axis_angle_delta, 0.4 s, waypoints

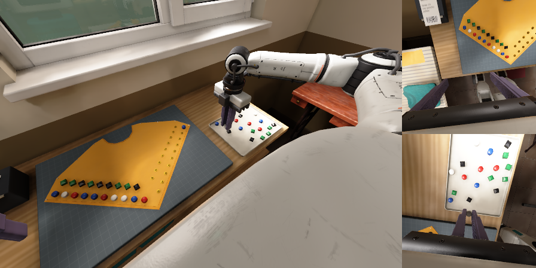R 417 -394 875, 0 0 -100, -100 0 0, 16. L 340 230 1041, 0 0 -100, 0 -100 0, 128. Base. Camera 132 -47 1322, 52 -39 -76, -60 -80 0

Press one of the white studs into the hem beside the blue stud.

right position: 10.0 12.3 0.1; rotation: 0.41 -0.89 0.19 0.1; gripper: 0.0
left position: 0.0 0.0 0.0
base: 0.0 0.0 0.0
